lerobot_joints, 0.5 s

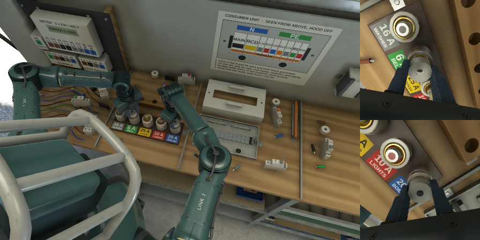R joints 83 -12 -95 53 -94 83 156, 493 112 71, 0 0 -100, 100 -2 0, 34. L joints 87 63 -101 111 84 -78 126, 418 288 76, 0 0 -100, 98 -22 0, 34. Torso joints 385. Base. Camera 111 -217 943, 40 32 -86, 61 -79 -1
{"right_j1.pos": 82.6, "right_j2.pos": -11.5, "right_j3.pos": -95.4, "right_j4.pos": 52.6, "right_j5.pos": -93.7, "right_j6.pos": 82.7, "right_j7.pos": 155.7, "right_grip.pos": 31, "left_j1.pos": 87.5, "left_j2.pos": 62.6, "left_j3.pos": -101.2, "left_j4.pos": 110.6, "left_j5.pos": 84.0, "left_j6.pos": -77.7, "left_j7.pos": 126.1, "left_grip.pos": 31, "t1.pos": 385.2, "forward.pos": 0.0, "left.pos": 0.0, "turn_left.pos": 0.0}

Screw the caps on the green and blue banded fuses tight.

{"right_j1.pos": 82.5, "right_j2.pos": -11.6, "right_j3.pos": -95.4, "right_j4.pos": 52.7, "right_j5.pos": -94.0, "right_j6.pos": 82.7, "right_j7.pos": 167.5, "right_grip.pos": 40, "left_j1.pos": 87.5, "left_j2.pos": 62.8, "left_j3.pos": -101.3, "left_j4.pos": 110.8, "left_j5.pos": 84.0, "left_j6.pos": -77.6, "left_j7.pos": 126.0, "left_grip.pos": 1, "t1.pos": 385.2, "forward.pos": 0.0, "left.pos": -0.2, "turn_left.pos": 0.0}
